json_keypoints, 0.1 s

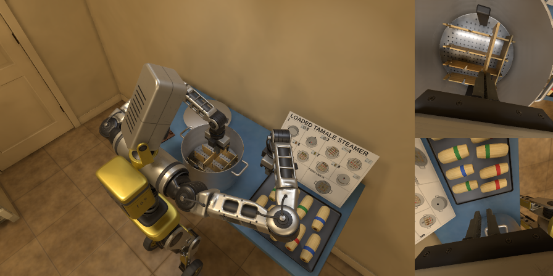R 375 -339 254, 0 0 -100, -100 0 0, 14. L 354 -77 178, 0 0 -100, 0 -100 0, 3. Base. Camera -181 -513 1109, 47 43 -77, 66 -75 -2
{"right": {"points": [374.5, -339.6, 374.4, 391.5, -339.4, 254.4, 357.7, -339.4, 254.4]}, "left": {"points": [353.7, -76.8, 298.4, 354.0, -88.2, 178.4, 354.1, -65.4, 178.4]}, "base": [0.0, 0.0, 0.000]}

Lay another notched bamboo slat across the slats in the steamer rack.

{"right": {"points": [374.9, -339.7, 374.3, 391.7, -339.5, 254.3, 357.9, -339.5, 254.3]}, "left": {"points": [352.7, -76.6, 279.7, 353.0, -86.7, 159.7, 353.0, -66.7, 159.7]}}
